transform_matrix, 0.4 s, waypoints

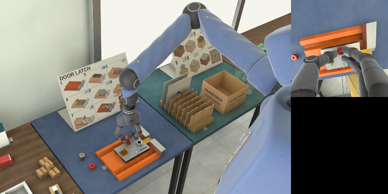R 673 -106 76, 0 -1 -100, -57 -82 1, 10, tips 0 -16 176, 15 16 178, -15 16 177. Base. Camera 73 862 1283, 37 -68 -64, -85 -52 7
matrix: 0.825 -0.565 -0.001 0.673 -0.565 -0.825 -0.015 -0.106 0.008 0.013 -1.000 0.076; gripper: 0.010; thumb: 0.000 -0.016 0.176; index: 0.015 0.016 0.178; middle: -0.015 0.016 0.177
base: 0.000 0.000 0.000

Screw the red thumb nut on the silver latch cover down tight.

matrix: 0.982 0.189 0.001 0.671 0.189 -0.982 -0.014 -0.105 -0.002 0.014 -1.000 0.077; gripper: 0.013; thumb: 0.000 -0.018 0.177; index: 0.015 0.017 0.178; middle: -0.015 0.017 0.178
